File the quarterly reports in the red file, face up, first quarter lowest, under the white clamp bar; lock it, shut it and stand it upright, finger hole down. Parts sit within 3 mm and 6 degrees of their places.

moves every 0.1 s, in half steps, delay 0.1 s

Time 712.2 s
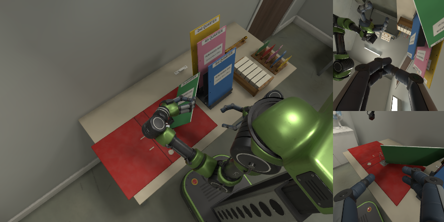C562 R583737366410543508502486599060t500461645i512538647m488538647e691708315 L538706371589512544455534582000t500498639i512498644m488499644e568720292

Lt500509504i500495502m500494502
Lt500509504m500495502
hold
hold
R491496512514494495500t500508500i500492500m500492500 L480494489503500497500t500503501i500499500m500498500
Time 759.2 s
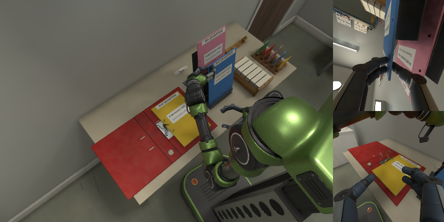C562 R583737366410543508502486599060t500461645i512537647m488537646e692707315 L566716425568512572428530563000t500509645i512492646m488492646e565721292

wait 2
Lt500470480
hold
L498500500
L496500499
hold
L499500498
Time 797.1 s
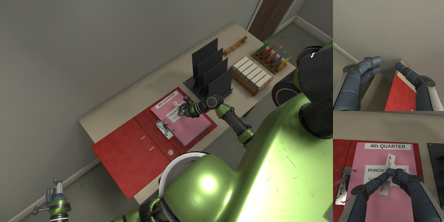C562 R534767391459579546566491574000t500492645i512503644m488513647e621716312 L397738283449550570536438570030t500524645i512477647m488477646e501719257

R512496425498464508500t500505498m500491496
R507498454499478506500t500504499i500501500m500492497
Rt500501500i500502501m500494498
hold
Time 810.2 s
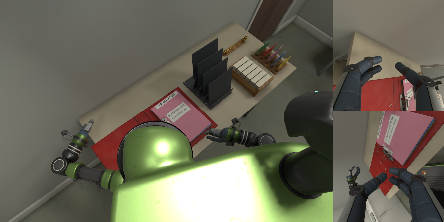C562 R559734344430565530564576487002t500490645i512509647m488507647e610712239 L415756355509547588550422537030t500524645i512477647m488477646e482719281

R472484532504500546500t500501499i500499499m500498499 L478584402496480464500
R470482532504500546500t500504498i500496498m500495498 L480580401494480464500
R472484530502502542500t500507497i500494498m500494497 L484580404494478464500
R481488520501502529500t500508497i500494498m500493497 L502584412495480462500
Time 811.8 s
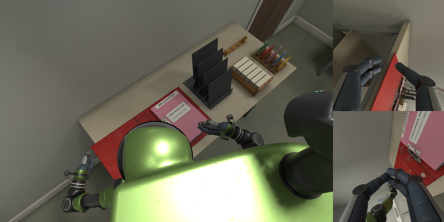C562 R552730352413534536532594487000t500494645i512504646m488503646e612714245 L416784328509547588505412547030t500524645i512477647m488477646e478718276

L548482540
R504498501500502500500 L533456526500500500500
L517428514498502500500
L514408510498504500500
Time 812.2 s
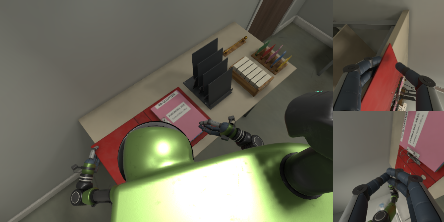C562 R553730353415534539531594486000t500494645i512504646m488503646e612714244 L423781334509548587505412547031t500524645i512477647m488475647e487720278

L521392515498506500500
L526382521498508501500
L533378526498512501500m500503500
L538378532498514501500
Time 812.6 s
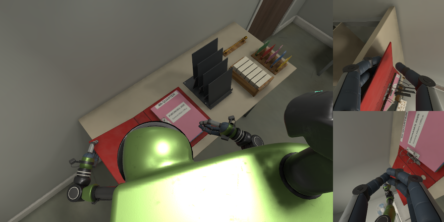C562 R553729353415534539531594485000t500494645i512504646m488503646e612714244 L426762337512550586507413549031t500524645i512477647m488475647e501721278

L545382537498516500500m500503500
L551386543496516499500
L558392549496516499500m500503499
L566398553498516501500
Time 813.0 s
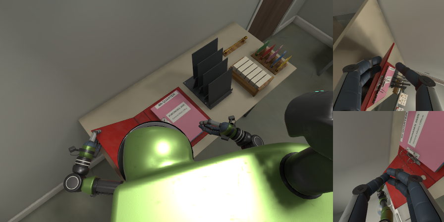C562 R553729353415534539531594485000t500494645i512504646m488503646e612714244 L434742344520553583512415551030t500524645i512477647m488477647e507720277

L571408558498516501500
L576416563498514501500
L581424566498514501500
L586432570498512501500
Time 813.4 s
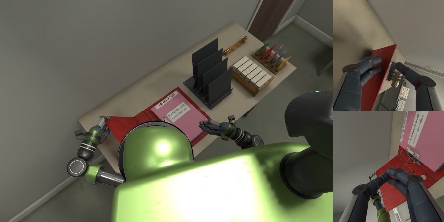C562 R553729353415534539531594486000t500494645i512504646m488503646e612714244 L444728353526555580517416552030t500524645i512477647m488478646e509720275

L592442573498510501500
L593450577498506500500
L597460578498504500500m500501500
L598470581498502501500m500499500
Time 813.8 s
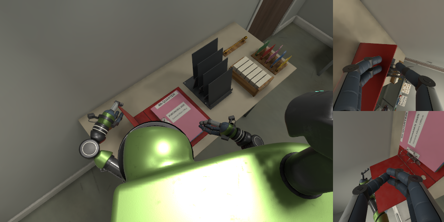C562 R553729353415534539531594485000t500494645i512504646m488503646e612714244 L461717367530557576521418553029t500524645i512477647m488478646e512719269

L600476581498500501500
L600480583498500501500
L598484583498500501500
L598488583498500501500
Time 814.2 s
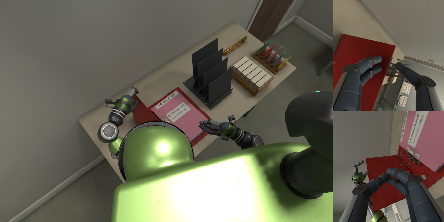C562 R553729353415534539531594486000t500494645i512504646m488503646e612714244 L476713379530559575522419555030t500524645i512477647m488477646e510719266

L600496583498500501500
L600506583496500501500
R514510510 L600516583
R538530532 L598526583498500501500
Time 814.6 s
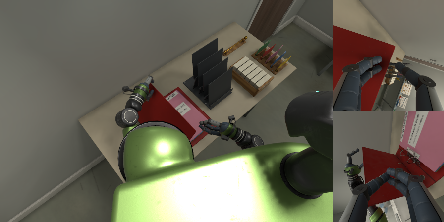C562 R553729353415534539531594486000t500494645i512504646m488503646e612714244 L495712395530561573523421557030t500524645i512477647m488477646e502720269

R560550549 L572540570490504500500t500496500i500505500m500504500
R570566560 L523558553479510493500
R571574558 L477570536470518489500t500496500i500505500m500504500
R567582555 L451578525464522485500t500499500i500501500m500501500
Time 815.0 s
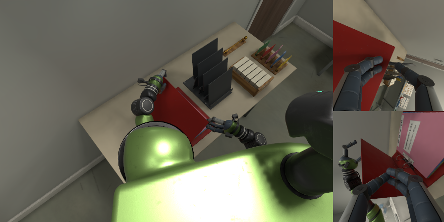C562 R563738361415534539531594486000t500494645i512504646m488503646e607717255 L505720407533566567524425562023t500521645i512481647m488480646e499721279

R560588549 L444578520464524485500t500496499i500504499m500503499
R553594543 L443576515462524485500t500499500i500501500m500501500
R547598538 L442568509462524487500t500497499i500503499m500503499
R542600530 L442558503462524487500t500500501i500500501m500501501
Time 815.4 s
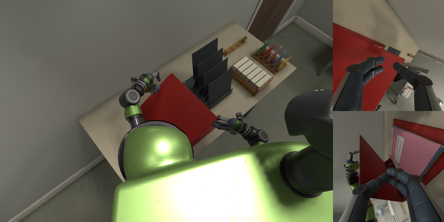C562 R572751369414534539530594486000t500494645i512504646m488503646e607720266 L498732410546574549526435572018t500518645i512483646m488482646e495720290

R533596524 L441552498462524487500t500499500i500502500m500501500
R527586517 L438550494462524487500t500495499i500504499m500503499
R525570508 L438550492462524489500t500500501i500499500m500500501
R531548499 L441554488463524491500m500499501
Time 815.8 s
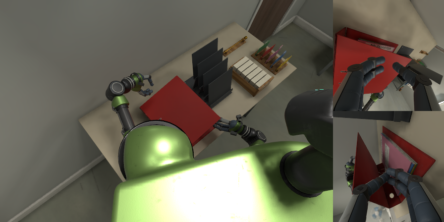C562 R579770374414534539530594486000t500494645i512504646m488503646e611720282 L487743410559578522533452581013t500515644i512486646m488484646e484714307

R538528488 L448560484461524493500t500503501
R545512482 L456564479461522493500
R549500483 L467568474463520493500
R554490488500500498500 L480572473468518495500
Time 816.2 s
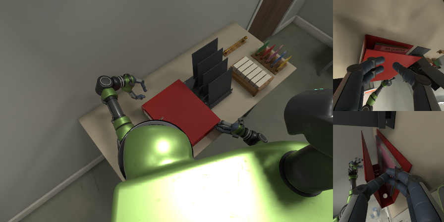C562 R584775373415534539531594486000t500494645i512504646m488503646e612720284 L479753407564577498542467585018t500518646i512483647m488483647e477709317

R555480501499500496500t500499500i500501500m500500499 L492578471476514496500
R558470514t500492501i500508501m500508501 L506584475
R561460529497500493500t500485501i500515501m500516501 L511574478
R565448540496500493500t500483501i500517501m500518501 L509546488
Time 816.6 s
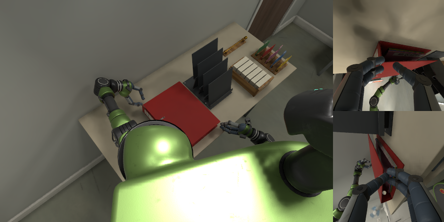C562 R595771374415536539533593485001t500490645i512509646m488507646e614720286 L477768402566573480548479585018t500518646i512483647m488483647e472702327

R568442551496500491500i500512500m500513500
R569436557496500491500 L502502499
R556446548497500493500
R534466529 Lm500501499
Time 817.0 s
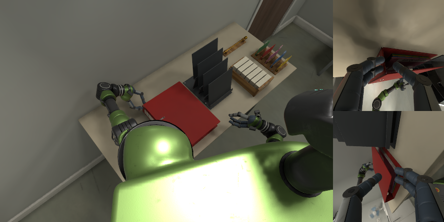C562 R606762382417541538537591483030t500476646i512522647m488522647e618719292 L477772401566573480549479585019t500518646i512483647m488482647e472702327

Lm500502499
R504496501
hold
Lm500503500
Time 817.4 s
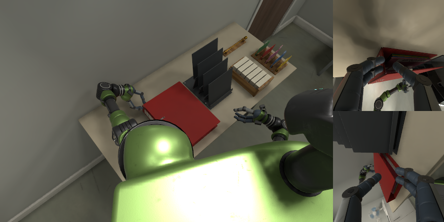C562 R609759385418542538538591482031t500476646i512523647m488523647e619719293 L477772401565573480549479585019t500518646i512483647m488482647e472702327

L500498498
L496498493
L491500488m500503499
L499514479
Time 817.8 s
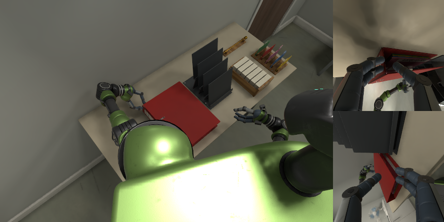C562 R609759385418542538538591482031t500476646i512523647m488523647e619719293 L477772400565573480548479585018t500518646i512483647m488484647e471702326

L510528474m500500499
L519540470m500499500
L521540472t500495500i500504500m500503501
L518532477i500505500
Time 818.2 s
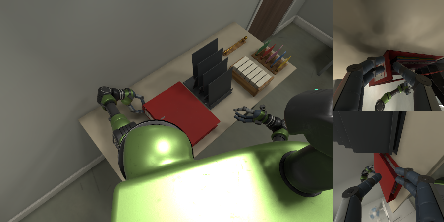C562 R609759385418542538538591482031t500476646i512523647m488523647e619719293 L479778396565573480548479585016t500517646i512484647m488484646e473704324

L514520485t500495500i500505500m500504500
L508510492t500495500i500505500m500506500
Lt500495500i500505500
Lt500495500i500505500m500505500
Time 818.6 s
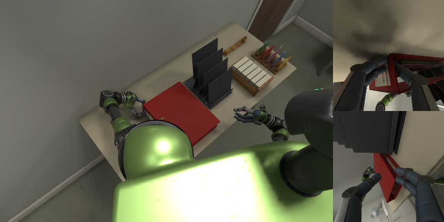C562 R609759385418542538538591482031t500476646i512523647m488523647e619719293 L480780394565573480549479585004t500511646i512490647m488490647e474705323

L500498498t500499500i500505500m500500499
Lt500493497i500504498m500506498
Lt500481490i500513494m500516493
Lt500471481i500521488m500524488
Lt500469478i500523486m500526485
L499484498503498503500t500469479
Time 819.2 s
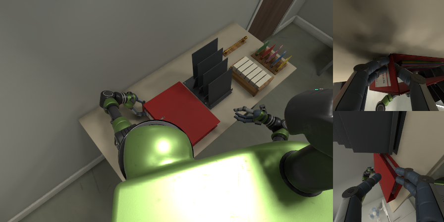C562 R609759385418542538538591482031t500476646i512523647m488523647e619719293 L481781394565573480549480585000t500508645i512494646m488491646e474705323

L499458496510498509500m500526485
L498424491521498515500
L495394486528498521500
L490372481533498524500
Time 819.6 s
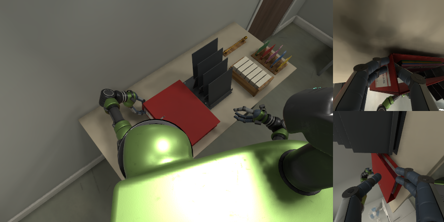C562 R609759385418542538538591482031t500476646i512523647m488523647e619719293 L480772393559580487551476583000t500508645i512494646m488492646e480712312

L487364478535498527500
L483366477535500527500
L483374477535500527500
L485382484535504527500
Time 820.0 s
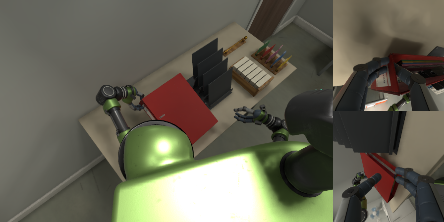C562 R609759385418542538538591482031t500476646i512523647m488523647e619719293 L477750390545589504555469577000t500508645i512494646m488492646e486717300

L489388495533508524500
L495396511534514522500
L503406523532520520500
L509416533531524518500
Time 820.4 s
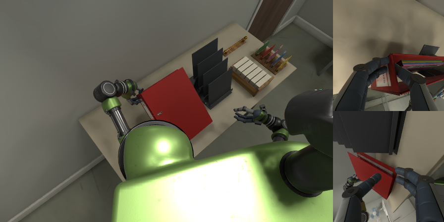C562 R609759385418542538538591483031t500476646i512523647m488523647e619719293 L476735391533593517564465568000t500508645i512494646m488492646e487717298

L514424536529528517500
L520430536529530515500
L527436533529530515500
L534438529530530513500
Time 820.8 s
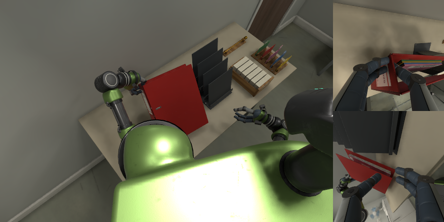C562 R609759385418542538538591482031t500476646i512523647m488523647e619719293 L479722398526592529579463548000t500508645i512494646m488492646e486716305

L540440524532528514500
L543444516532528512500
L545448509534526512500
L542450498534524512500
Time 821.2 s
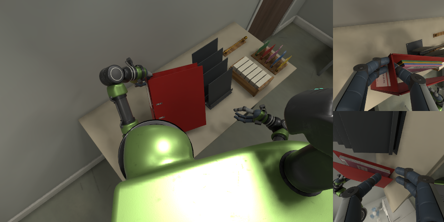C562 R609759385418542538538591482031t500476646i512523647m488523647e619719293 L486713402524588541589463527000t500508645i512494645m488492646e486715307

L539454483537520511500
L533460465539516509500
L527466445542512506500
L517474426542506504500
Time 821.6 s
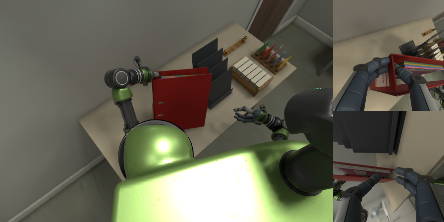C562 R609759385418542538538591482031t500476646i512523647m488523647e619719293 L492706398523579557594466509000t500508645i512495645m488491646e490717300

L510480412541500501500
L506486421533496502500i500521488m500527485
L504490450
L501494478
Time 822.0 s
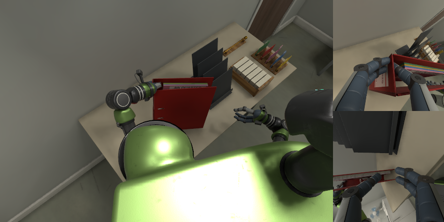C562 R609759385418542538538591483031t500476646i512523647m488523647e619719293 L493704386521567572594467503000t500507644i512496645m488491646e497720282

L499496494502500499500
L499496498i500519489m500529484
L499496496501500496500
hold
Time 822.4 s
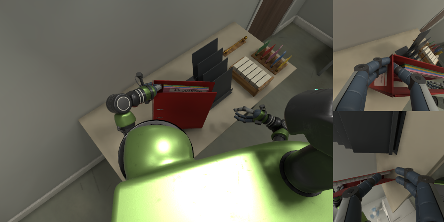C562 R609759385418542538538591482031t500476646i512523647m488523647e619719293 L493704386521566572594467502000t500507644i512496645m488490647e498720281

hold
L500494484505500497500
L500496473509500498500
L499496469509500498500
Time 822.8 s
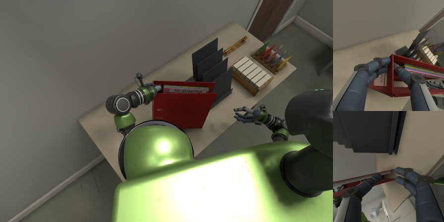C562 R609759385418542538538591482031t500476646i512523647m488523647e619719293 L493704384522564574594467501000t500507644i512496645m488490647e499721279

L500496473507498497500
L499496477507498497500
L500496482
hold
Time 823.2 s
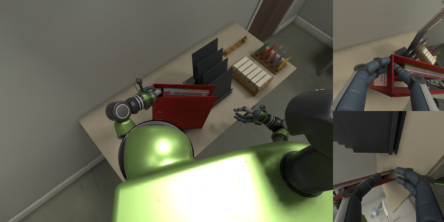C562 R609759385418542538538591482031t500476646i512523647m488523647e619719293 L493704381521561576594466501000t500507644i512496645m488490647e501720275

hold
hold
L499496496
hold
L499496494i500518490m500530483
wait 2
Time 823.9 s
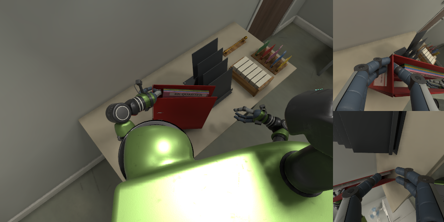C562 R609759385418542538538591482031t500476646i512523647m488523647e619719293 L493704380521561576594466500000t500507644i512496645m488490647e502720273

L499496496
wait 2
L499496494503500497500
L499498494502502499500t500477486i500514493m500523488
Lt500492496i500505498m500508497
Lt500501500i500499500m500499500
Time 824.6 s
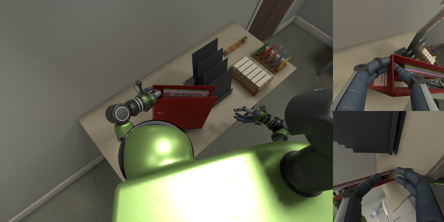C562 R609759385418542538538591482031t500476646i512523647m488523647e619719293 L493704380522560577594466500000t500508644i512496645m488490647e502720273

Lt500502500i500498500m500498500
Lt500503500i500497500m500497500
Lt500503500i500496500m500496500
Lt500506500i500493500m500495499
Li500493501m500497500
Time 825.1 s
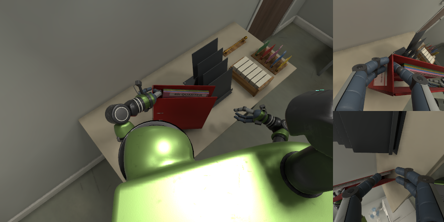C562 R609759385418542538538591482031t500476646i512523647m488523647e619719293 L493704379522560577594466499007t500512645i512491646m488486647e502720273

Lm500499500
Li500497501
hold
L501484496
L500470498i500499500
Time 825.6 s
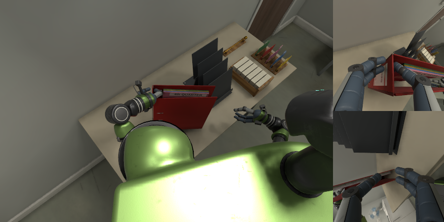C562 R609759385418542538538591482031t500476646i512523647m488523647e619719293 L493704379522560577594466499015t500517645i512485647m488484647e502720273

L499456498
L498452501t500505501i500495500m500496500
L494448507t500508501i500492500m500493500
L492444515
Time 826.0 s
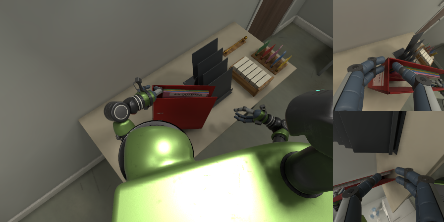C562 R609759385418542538538591482031t500476646i512523647m488523647e619719293 L493697380522560577594466499020t500519645i512482647m488482647e499721278

L488438526i500496500
L487438530
L488454524
hold
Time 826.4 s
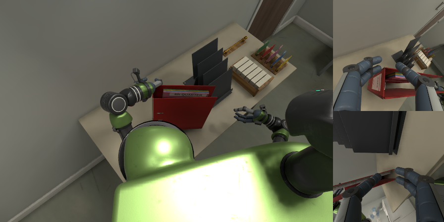C562 R609759385418542538538591482031t500476646i512523647m488523647e619719293 L491687384522560577594466499030t500524646i512477647m488477647e493720289

hold
hold
hold
hold
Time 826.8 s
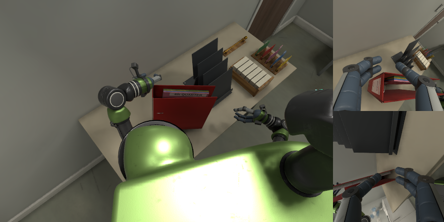C562 R609759385418542538538591482031t500476646i512523647m488523647e619719293 L491685385522560577594466499030t500524646i512477647m488477647e492719290

hold
hold
hold
hold
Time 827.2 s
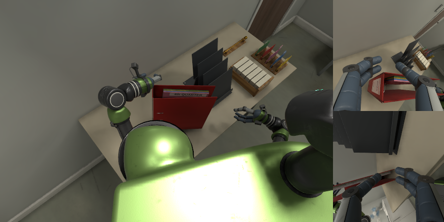C562 R609759385418542538538591482031t500476646i512523647m488523647e619719293 L491685385522560577594466499030t500524646i512477647m488477647e492719290

hold
hold
hold
L500498498
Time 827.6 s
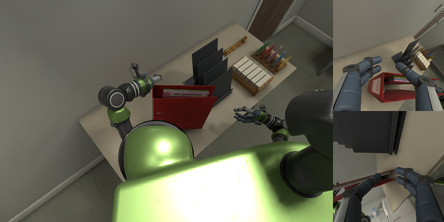C562 R609759385418542538538591483031t500476646i512523647m488523647e619719293 L491685385522560577594466499030t500524646i512477647m488477647e492719290

done
